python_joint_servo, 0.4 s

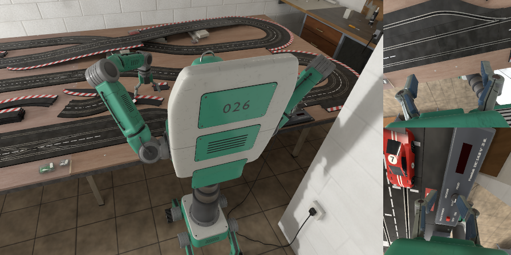R joints 170 44 -42 102 145 44 62, 304 -697 82, 1 -2 -100, -100 0 -1, 44. L joints 152 23 36 100 -36 -71 39, 470 219 268, 0 0 -100, 0 -100 0, 116. Torso joints 219. Base. Camera -719 332 1080, 70 -23 -68, -29 -96 2
right.servo_j([2.975, 0.761, -0.734, 1.778, 2.525, 0.760, 1.087])
right.gripper.move(0.044)
left.servo_j([2.650, 0.404, 0.627, 1.753, -0.630, -1.241, 0.689])
left.gripper.move(0.116)
torso.move(0.219)
base.move(0.000, 0.000, 0.000)

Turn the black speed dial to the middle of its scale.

right.servo_j([2.968, 0.695, -0.828, 1.839, 2.661, 0.698, 0.955])
left.servo_j([2.649, 0.403, 0.627, 1.753, -0.630, -1.240, 0.689])
base.move(0.000, 0.000, -0.001)
